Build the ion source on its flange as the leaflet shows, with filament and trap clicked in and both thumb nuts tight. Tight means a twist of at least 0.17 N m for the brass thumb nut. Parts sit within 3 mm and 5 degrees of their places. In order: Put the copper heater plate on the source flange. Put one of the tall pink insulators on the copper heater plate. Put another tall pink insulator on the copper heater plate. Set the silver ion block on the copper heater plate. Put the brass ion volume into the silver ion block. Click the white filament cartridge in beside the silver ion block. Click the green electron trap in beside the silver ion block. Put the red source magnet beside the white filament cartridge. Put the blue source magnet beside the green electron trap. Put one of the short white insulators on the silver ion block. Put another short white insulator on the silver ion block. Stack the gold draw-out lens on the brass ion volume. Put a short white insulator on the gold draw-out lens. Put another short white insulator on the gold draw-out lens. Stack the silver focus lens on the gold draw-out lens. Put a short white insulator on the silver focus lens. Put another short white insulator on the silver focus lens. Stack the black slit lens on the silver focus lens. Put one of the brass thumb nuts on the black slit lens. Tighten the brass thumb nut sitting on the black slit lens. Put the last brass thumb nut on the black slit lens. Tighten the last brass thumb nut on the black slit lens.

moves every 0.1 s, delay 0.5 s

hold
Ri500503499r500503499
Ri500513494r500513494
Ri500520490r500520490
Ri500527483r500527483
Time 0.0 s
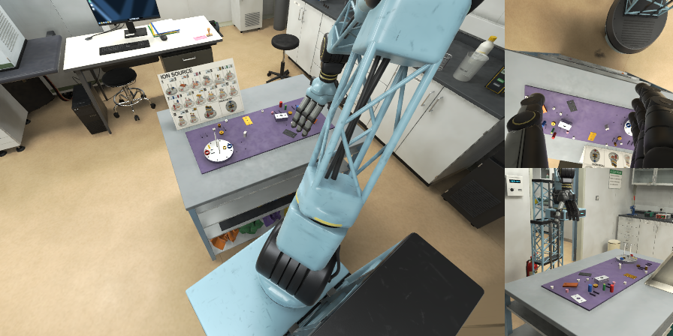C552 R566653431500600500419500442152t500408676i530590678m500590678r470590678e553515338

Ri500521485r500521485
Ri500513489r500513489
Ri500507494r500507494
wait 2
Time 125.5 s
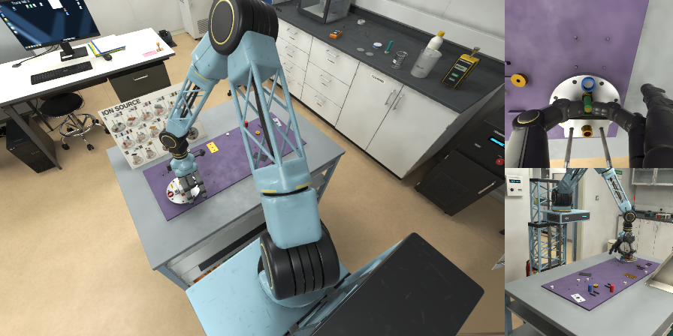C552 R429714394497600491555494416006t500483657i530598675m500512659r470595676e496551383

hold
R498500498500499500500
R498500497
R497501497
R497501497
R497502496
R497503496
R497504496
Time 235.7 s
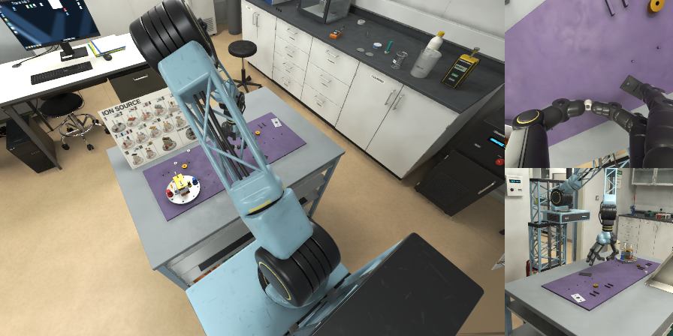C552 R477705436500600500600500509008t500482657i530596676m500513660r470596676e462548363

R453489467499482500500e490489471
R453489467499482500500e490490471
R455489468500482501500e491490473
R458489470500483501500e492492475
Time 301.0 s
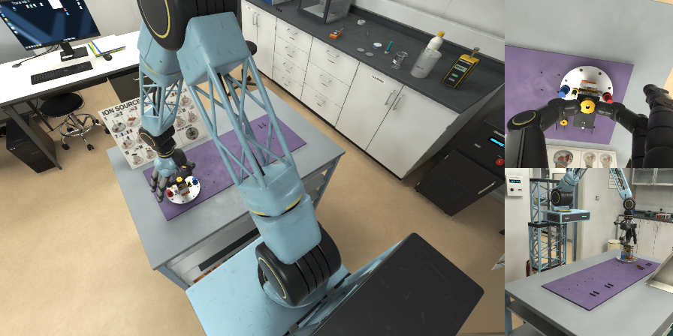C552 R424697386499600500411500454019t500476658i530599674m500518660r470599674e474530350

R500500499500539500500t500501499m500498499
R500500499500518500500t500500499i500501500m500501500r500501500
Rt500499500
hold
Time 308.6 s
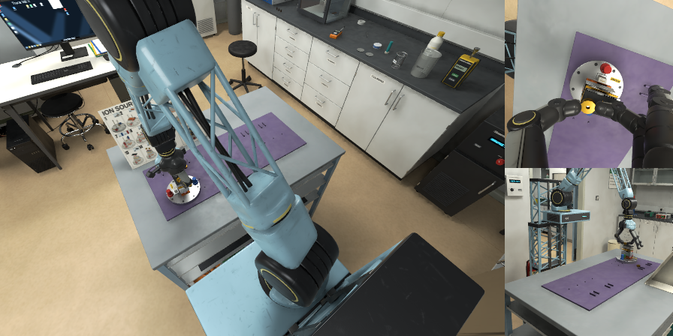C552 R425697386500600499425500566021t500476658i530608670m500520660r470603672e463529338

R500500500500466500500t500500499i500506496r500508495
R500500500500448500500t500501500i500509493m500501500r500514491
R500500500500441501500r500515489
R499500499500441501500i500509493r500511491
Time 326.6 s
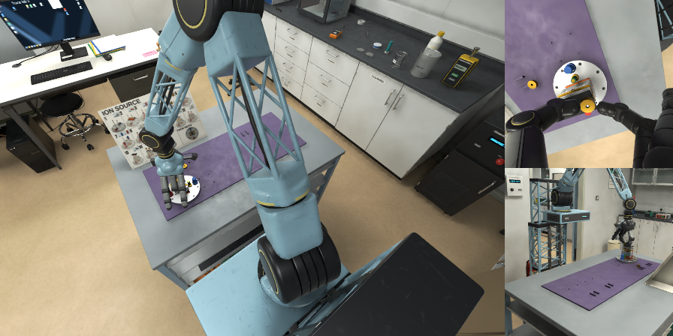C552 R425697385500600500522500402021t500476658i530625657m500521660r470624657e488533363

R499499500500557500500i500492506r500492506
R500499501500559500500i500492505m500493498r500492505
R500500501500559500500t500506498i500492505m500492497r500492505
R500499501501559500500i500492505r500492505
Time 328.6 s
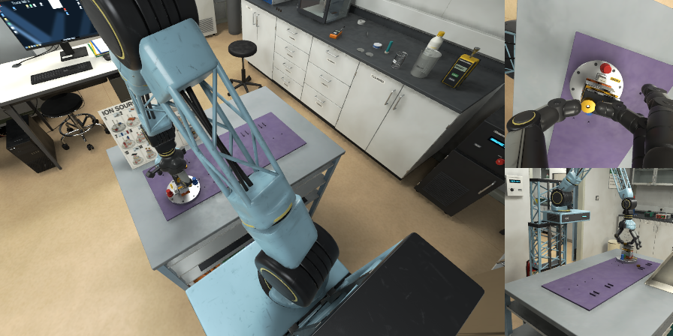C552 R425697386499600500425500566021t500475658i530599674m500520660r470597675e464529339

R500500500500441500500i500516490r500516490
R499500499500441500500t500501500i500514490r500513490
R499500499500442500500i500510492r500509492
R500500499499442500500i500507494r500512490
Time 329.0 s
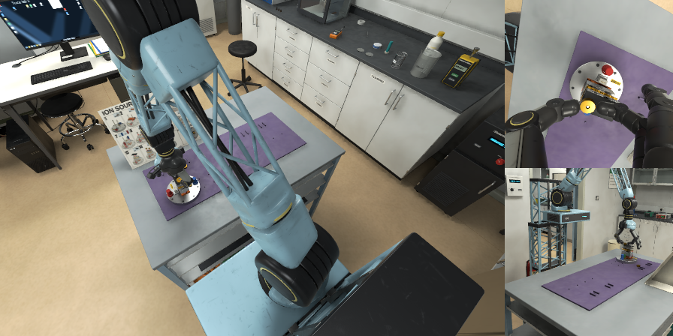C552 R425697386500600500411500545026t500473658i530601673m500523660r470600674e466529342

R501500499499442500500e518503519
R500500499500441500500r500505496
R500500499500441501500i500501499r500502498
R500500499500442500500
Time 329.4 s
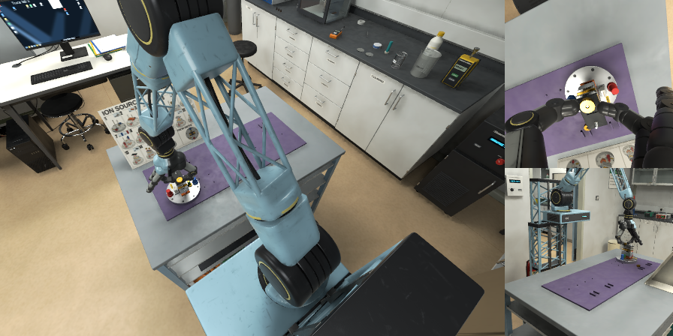C552 R425697386500600500407500464027t500474658i530620661m500524660r470615665e474529349

R501500500499445500500i500501499
R500500500499460500500m500496500
R500500500500480500500t500501500m500499500
Rt500500501
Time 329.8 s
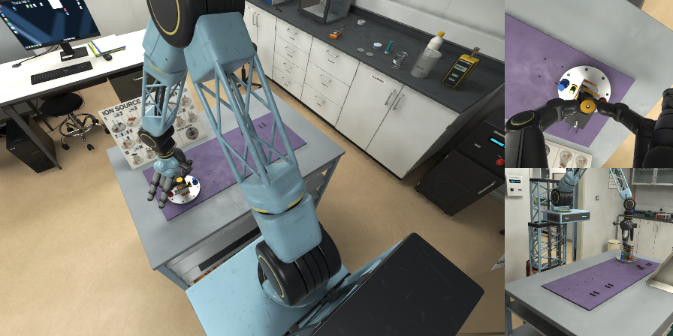C552 R425697385500600500464500407026t500474657i530624658m500524660r470624658e482531357

R500500499500502500500t500503500m500498500
R501500501500518501500t500501500i500500501
R501500501500539501500t500503498i500495504m500495498r500495504
R499499500500553500500t500506497i500493506m500491496r500493506
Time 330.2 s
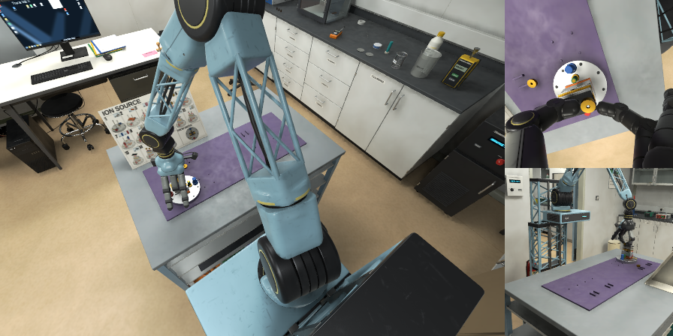C552 R425697385500600500521500402024t500474657i530625657m500522660r470625657e488533363

R498499500500558500500i500490508r500493506
R499500501500559500500t500506498i500493505m500492497r500492506
R500500501500559500500i500496503r500492506
R500500501500558499500i500499501m500492497r500492506
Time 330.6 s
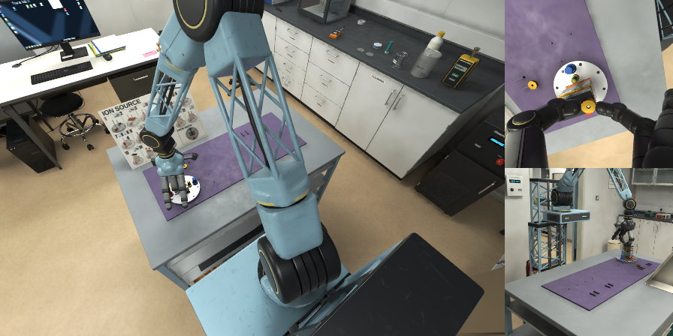C552 R425697385500600500497500400021t500476658i530624658m500520659r470624658e485532360

R500500501500558499500t500506498i500501500r500492505
R501500501500558500500m500491497r500492505
R501500501500559500500i500499500m500492497r500493504
R501500501500559500500t500505498r500493504e478500478
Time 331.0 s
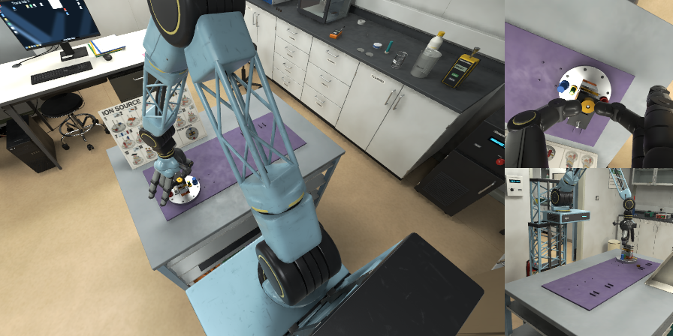C552 R425697386499600500424499435018t500477657i530608670m500519659r470614666e477530353

R501500501500558499500t500504498i500502499m500493497
R501500500500544500500t500502499i500503498m500497499r500499500
R501500500500522500500t500500499m500499500r500504498
Rt500499500m500501500
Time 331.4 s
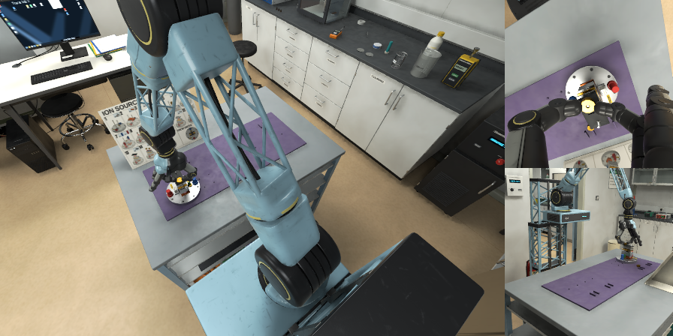C552 R425697386499600500401500512018t500477657i530607671m500519660r470605672e470529345

hold
Rt500499500m500501500
Rt500498500m500501500
Rt500497500m500503500
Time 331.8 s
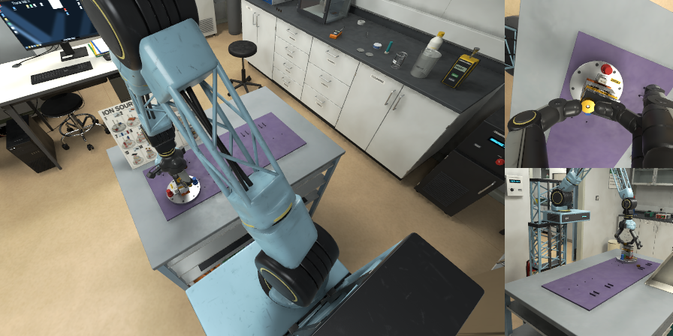C552 R425697386499600500425500567019t500477657i530604673m500519660r470602673e464529339

R500500500500495500500t500498500m500502499
R499500500500475500500i500505497m500502499r500501499
R499500500500454500500i500512492m500502500r500510493
R500500500500443500500i500516488r500513491
R500500500500441500500i500512491r500515489
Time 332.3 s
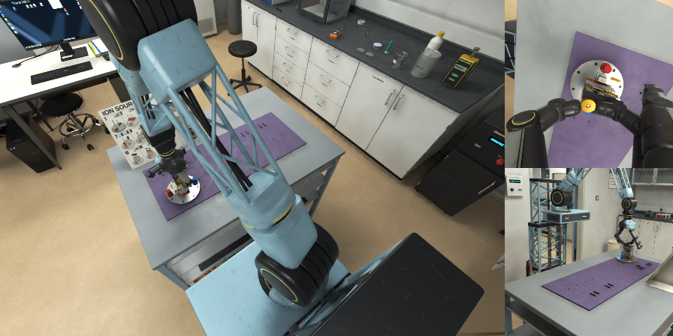C552 R425697386500600500425500566023t500475657i530603673m500521660r470605672e463529339

R499500499500441500500i500506496r500511492
R499500499500441500500i500505496r500507494
R500500499499441500500i500506494
R501500499499442500500i500506494r500502498
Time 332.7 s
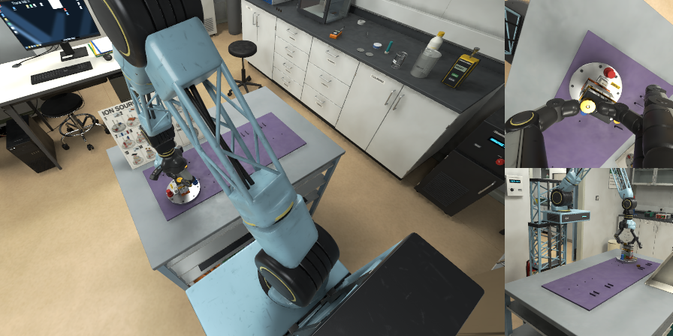C552 R425697386500600500404500530027t500474657i530610669m500524659r470610668e468529344

R500500500500442501500i500504496r500504496
R500500499500442501500i500503497
R501500499500443500500i500503497r500505496
R501500500500447500500t500502500i500505495m500499500r500503497
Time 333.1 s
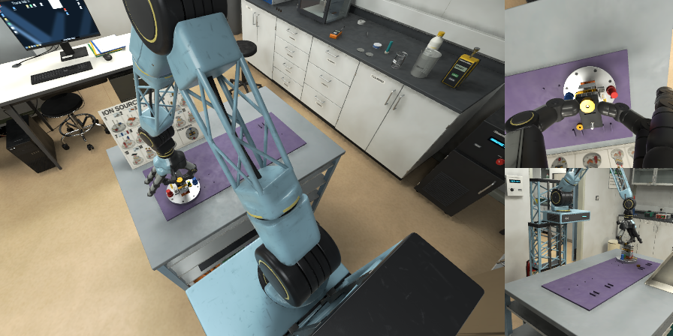C552 R425697386500600500414500449027t500473657i530619662m500524660r470622659e476530352

R500500500499465500500t500505500m500495500
R500500500499485500500
R500500500500498500500m500495500
R500500499500506500500t500499500m500499499
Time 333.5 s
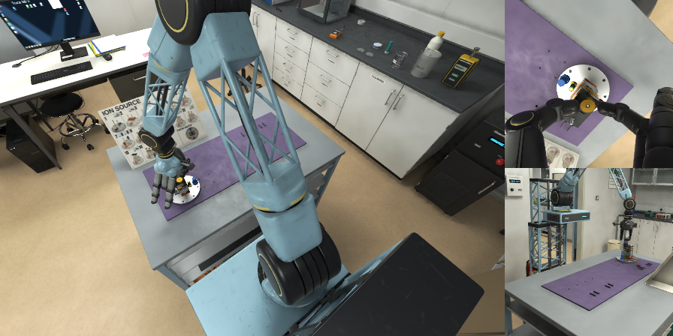C552 R425697385500600500480500402027t500473657i530619662m500524660r470622660e485532360

R500500499500525500500t500504497i500503497m500491495r500496504e488495488
R499500500500544500500t500510494i500499500m500483490r500493506
R499500501501555500500t500514493i500496503m500479488r500493506
R499500501500558500500t500513494i500496503m500481490r500492506
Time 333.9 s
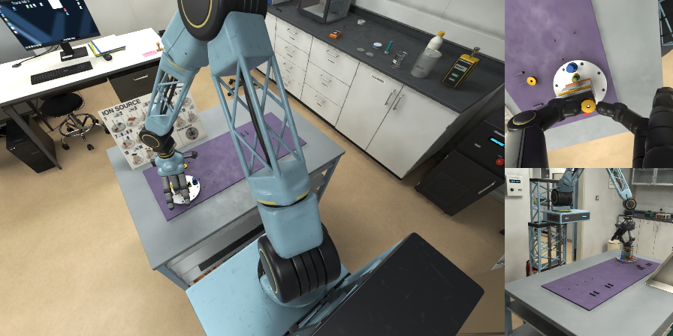C552 R425697385500600500522500402020t500477657i530619662m500520660r470624657e489534364

R500500501500559500500t500514494i500497502m500480490r500492506
R500500501500559500500t500513494i500498501m500482491r500492506
R500500500501558500500t500511495m500483492r500492505
R500500500500558500500t500510495i500501499m500485493r500492505
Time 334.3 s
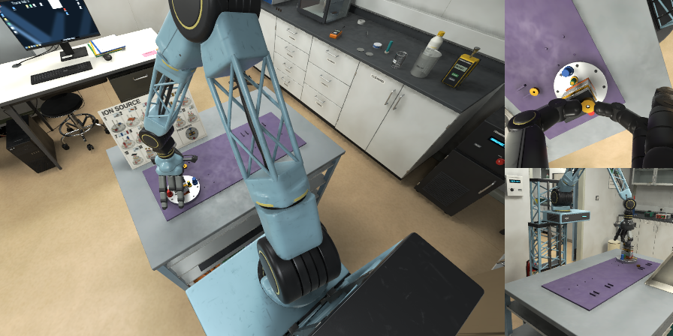C552 R425697385500600500481500402017t500477657i530615665m500518658r470620661e483532358

R500500500500559499500t500509496m500487494r500493504
R500501500500559499500t500508496m500488495r500493504
R501501500500559500500t500507496m500490495
R501501500500556500500t500505497i500505497m500492496
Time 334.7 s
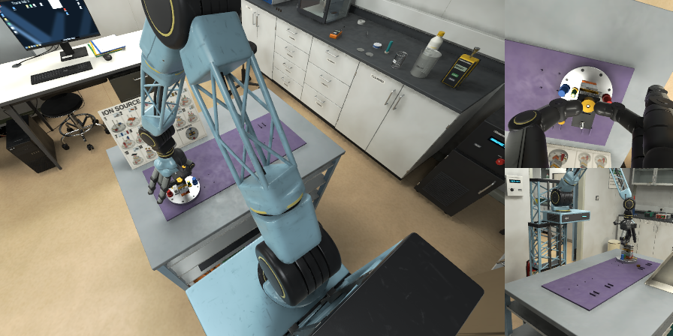C552 R425697386500600500415500448016t500478657i530606672m500518659r470611668e475530350

R501500500500539500500t500502499i500502499m500497499r500501499
R500500499500518499500t500499500i500500501m500499500r500503498
R501501500m500501500
R501501501500496500500t500499500
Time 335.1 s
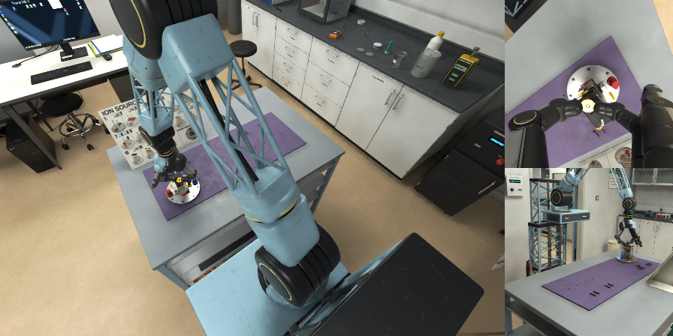C552 R425697386500600500404500528017t500478658i530603674m500518659r470602673e467529343

R500501500500477500500t500499500m500500499
R500501500500456500500t500497501i500505497m500503500r500504498e511500511
R500501500500444500500t500495501m500505500
R499500500500441500500t500496500m500504500
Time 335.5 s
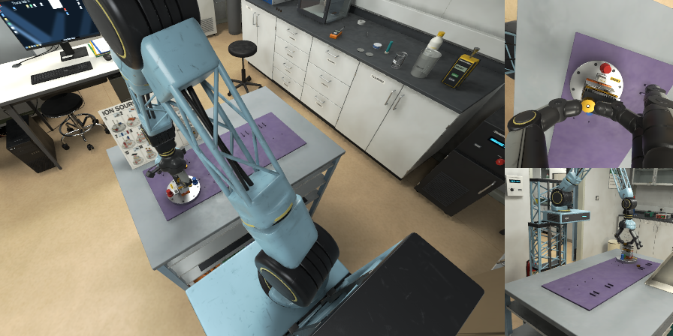C552 R425697386500600499427500568019t500477657i530603673m500519660r470602673e464529339

R499499500500441500500t500498500i500503498m500502500r500503498
R500500499500441501500t500501500i500509494r500510493
R500500499500441501500t500501500i500507495r500513490
R500500499500441500500i500512491r500513490
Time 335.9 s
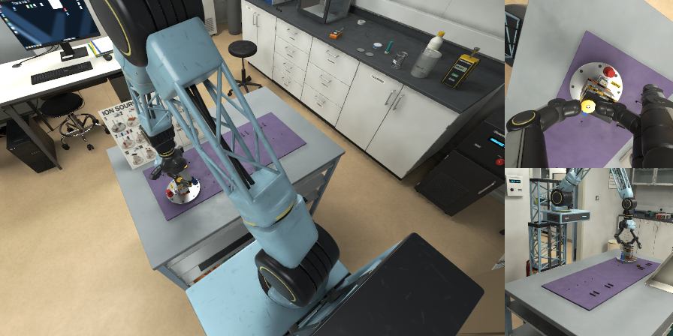C552 R425697386500600500406500534023t500475658i530604673m500521660r470605671e468529343

R500500499500442500500i500508494r500509493
R500500499499442500500i500506495r500506496
R501500500499443500500i500505495
R501500500500445500500t500501500i500507493r500501499
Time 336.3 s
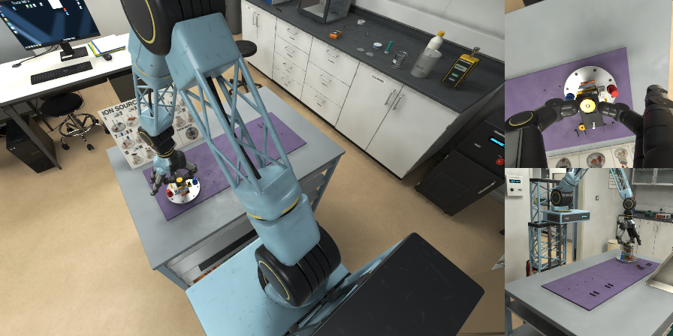C552 R425697386500600500417500444028t500473658i530610669m500524660r470614665e476530351

R500501499500461500500t500504500m500496500
R500500499500481500500t500505500
R500499500500496501500m500496500
R500500500500503501500t500499500m500499500
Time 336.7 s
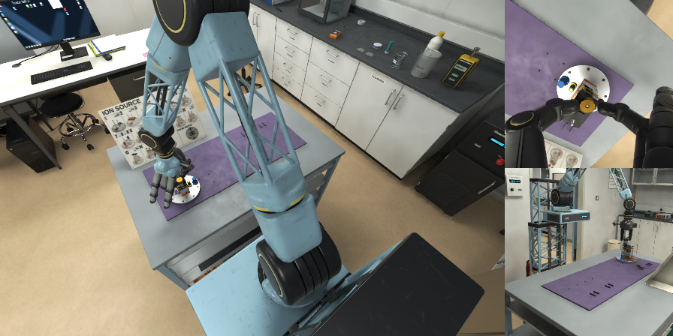C552 R425697385500600500475500403028t500473658i530617664m500524660r470625657e485532360

R500500500500521500500t500503498i500504496m500494497r500501499
R499500500500541500500t500509495i500501499m500485492r500497502
R499500500500554500500t500514492i500497502m500478487r500494505
R500500501500558500500t500513493i500495504m500480489r500493506e477493479
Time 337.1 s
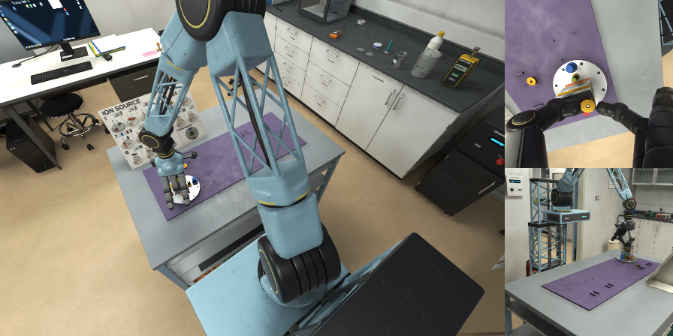C552 R425697385500600500522500402021t500476658i530619662m500521660r470622659e489533363

R501500501500559500500t500515493i500495503m500480490r500494504
R501500500500559500500t500514493i500497502m500480490r500495503
R501500500500559500500t500513494i500498501m500481490r500495503
R501501500500560499500t500511495m500483491r500493504
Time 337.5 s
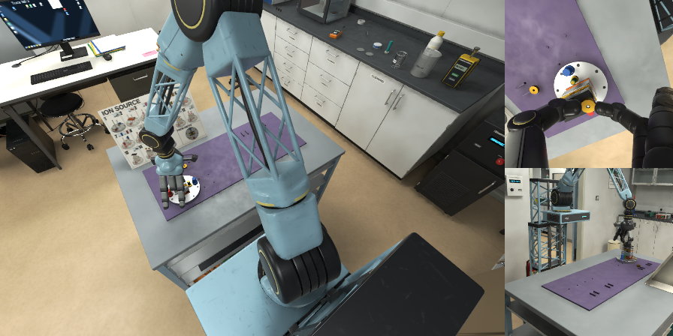C552 R425697386500600500475500403018t500477657i530615665m500518658r470616664e484532359

R500502500500560499500t500509496m500485492r500492505
R500502499500559500500t500508496i500504498m500486493r500493504
R501502499500559500500t500508497m500488494r500495503
R501502499500559500500t500507497i500503498m500490495
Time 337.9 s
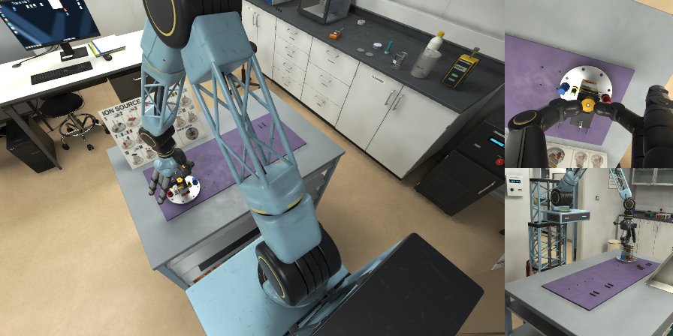C552 R424697386499600500417499444016t500478657i530607671m500518659r470610669e475530351

R500502500500544499500t500503499i500499500m500495498r500501500
R499503498500523500500t500500499i500497502m500499500r500502499
R499503499t500499500i500497502m500499500
R500503499500499500500i500496503m500501500r500501499
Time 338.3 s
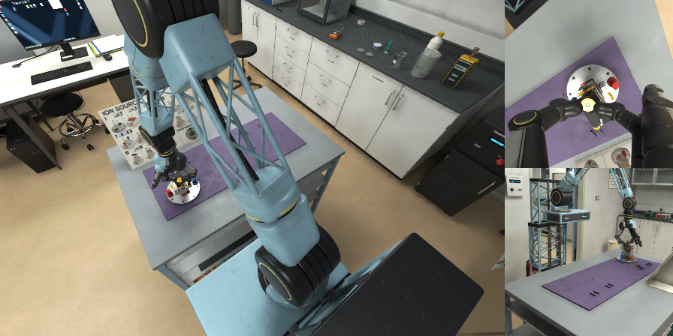C552 R425697386499600500403500523017t500478657i530606672m500518659r470601674e468529343

Rt500499500i500499501m500502500
Rt500497501i500501499m500503501r500502499
R501501500t500495501m500505501
Rt500495501m500505501
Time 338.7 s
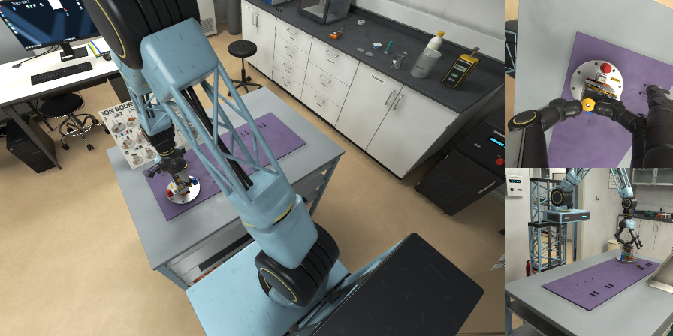C552 R425697386499600500427500568017t500477657i530606672m500518659r470602674e464529339

Rt500498500i500504497m500503500r500504497
R500500500500493500500i500512492r500511492
R500500500500473500500t500501500i500515489r500513491
R499500500500453500500t500501501i500513490r500514489
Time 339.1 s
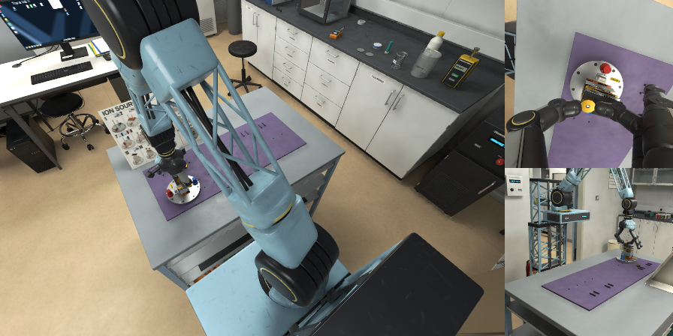C552 R425697386500600500426500567021t500475657i530603673m500520659r470603673e464529340

R499500500500443500500i500506495r500510492e516500516
R499500500500442500500i500508493m500501501r500507494
R500500499500442500500i500505496r500504497
R500500500500442500500i500505496
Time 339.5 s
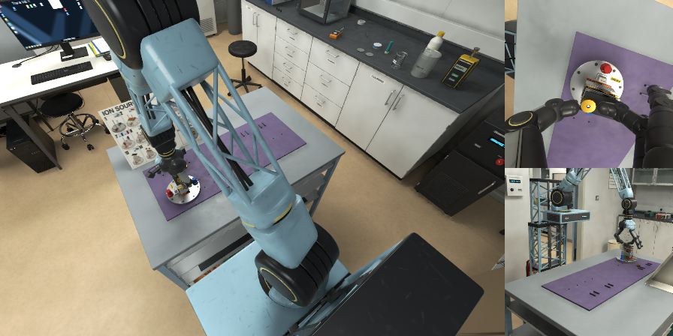C552 R425697386500600500421500561028t500472657i530612667m500524660r470610668e465529341

R500500499499442500500r500501499
R500500499499449500500t500502500m500497500
R500500500500468501500t500506500m500494500
R500500500500488501500t500509500
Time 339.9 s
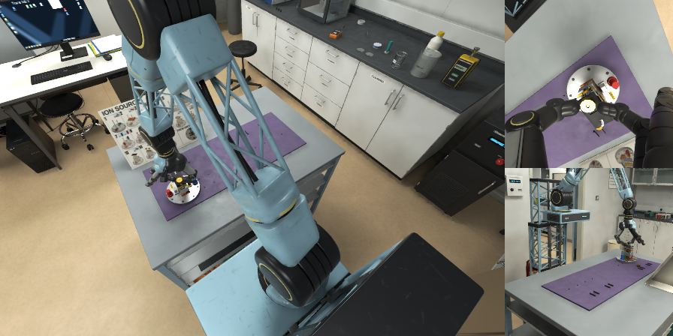C552 R425697386500600500401500488028t500473658i530621660m500524660r470623658e472529348

Rt500504500m500495500
R499500499500502500500t500499499m500498499
Rt500505496i500499501m500488494r500496504
Rt500511493i500495504m500480488r500493506
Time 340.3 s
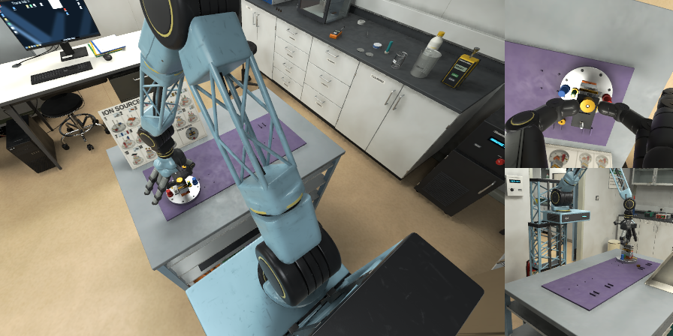C552 R425697386500600500437500423026t500474658i530623659m500523660r470624657e479531355

Rt500515492i500492507m500478487r500493506
R500500500500508500500i500492507r500492506
R500500500500528500500t500516492i500492506m500477487r500492506
R500500500500547500500i500493505r500492506
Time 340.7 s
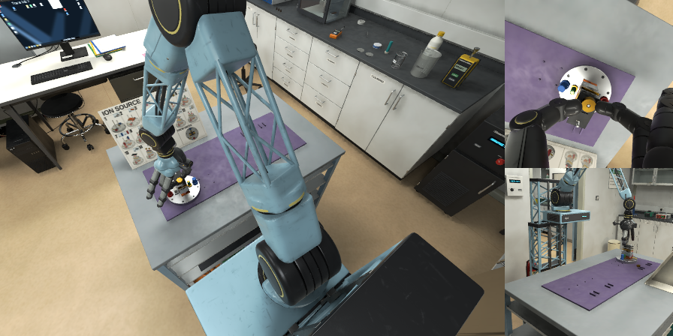C552 R424697386500600500439500420019t500476658i530623659m500519660r470624657e479531355

R500500501500557500500r500492505
R501501501500559500500i500499500r500492505
R501501501500559500500r500492505
R501501500500559499500r500492504
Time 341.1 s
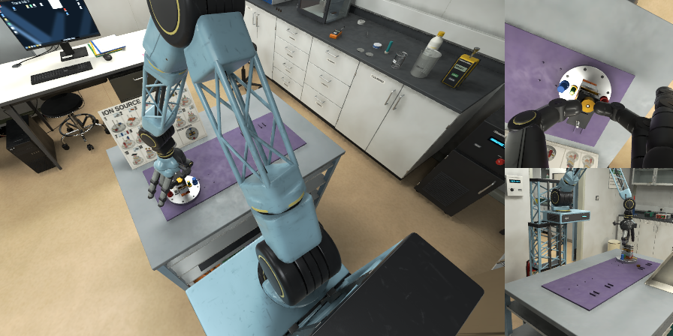C552 R424697386500600500433500425017t500478657i530615665m500518659r470615664e478530353

R501502500500560499500e476501478
R501502498500553500500
R499502496500532500500r500495502
R498502497500512500500t500510496i500504498m500485492r500497501
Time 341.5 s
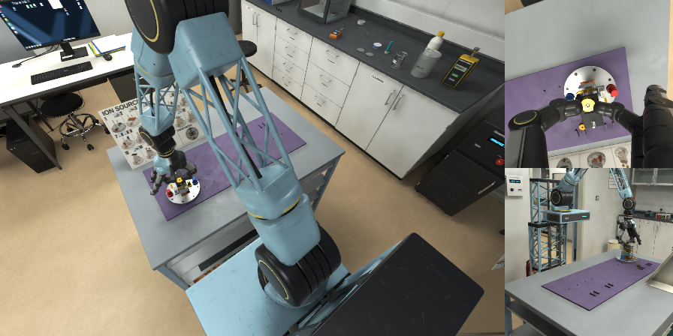C552 R425697386499600500400499503016t500478658i530604673m500518660r470605672e471529346

Rt500502499i500501499m500496498r500501500
Rt500499501i500500499m500499500r500503499
Rt500499500i500499501m500501500
Rt500499500
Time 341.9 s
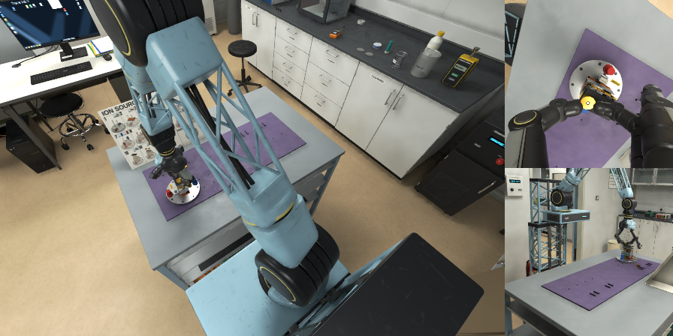C552 R425696387499600500423500563016t500478657i530602674m500517660r470598675e464529340

R500502499t500498500i500501500m500501500
R501502500t500496501i500503499m500505500r500505497
Rt500492501i500511493m500509499r500514492
Ri500508494m500508500r500516490
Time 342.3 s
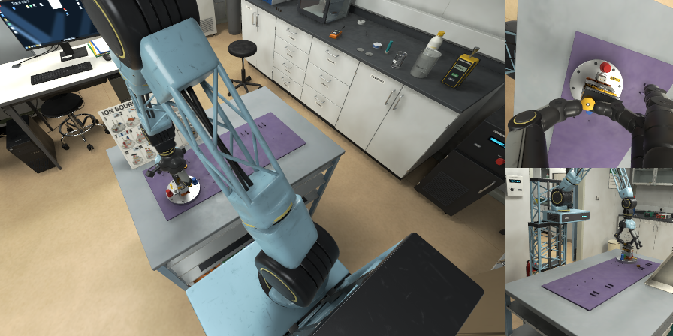C552 R425697386500600500425500567017t500477657i530602673m500518660r470599675e464529339

Rt500497500i500513490m500504500r500516489
Rt500501500i500510493r500512490
R500499500i500510493m500499500r500509493
R500492500i500505496
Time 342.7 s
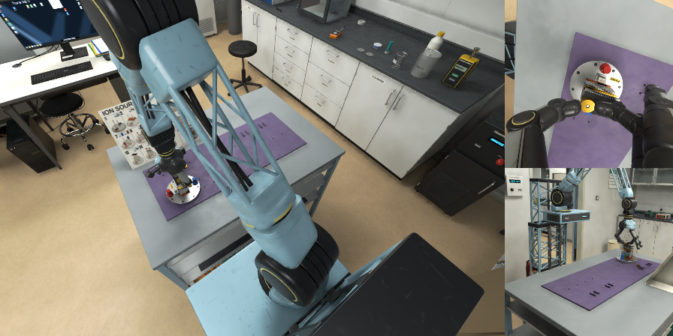C552 R425697386500600500426500567026t500473658i530606672m500523660r470604672e464529339

R500483501i500505495r500503498
R499481506500498500500r500501499
R497487514500495500500t500499500m500501500
R494501525500490499500i500505496m500502500
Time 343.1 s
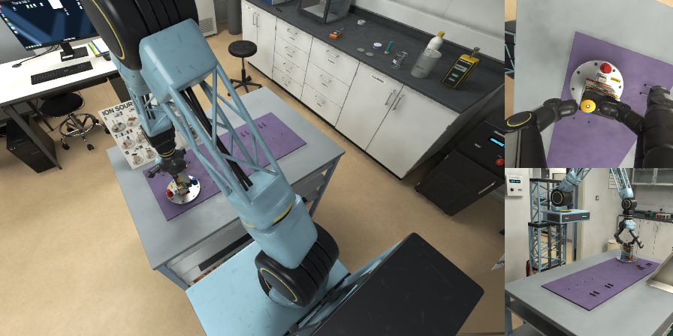C552 R425697386500600500425500567033t500470658i530615665m500527660r470620661e464529339

R492512536500486500500r500503497
R491520543500483500500i500505496
R490523547500482500500i500505496
R489522546500482500500i500504496
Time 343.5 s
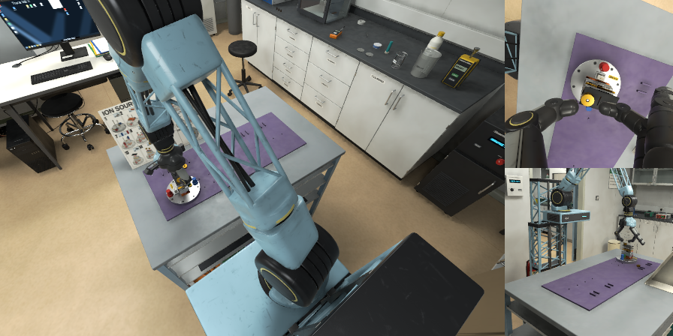C552 R425691388499600500424500565031t500471658i530616664m500526660r470624658e466527338

R490521544500484501500
R492519540501486501500i500504496
R494519534501487501500
R494519525501490501500
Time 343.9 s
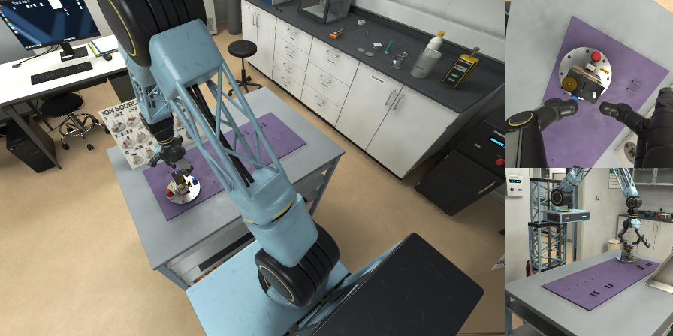C552 R422696402500600500413500549034t500471658i530621660m500528660r470622659e465536351

R496521517501494501500
R498519509501497501500
R499516503
R500509501500499500500
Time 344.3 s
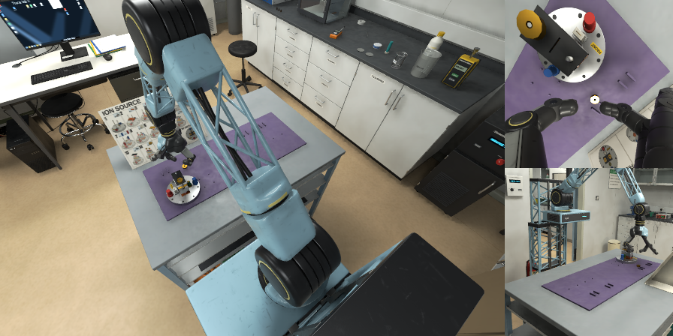C552 R418706421500600499403501526034t500470658i530621660m500528660r470623659e464547364

R500504500
hold
hold
hold
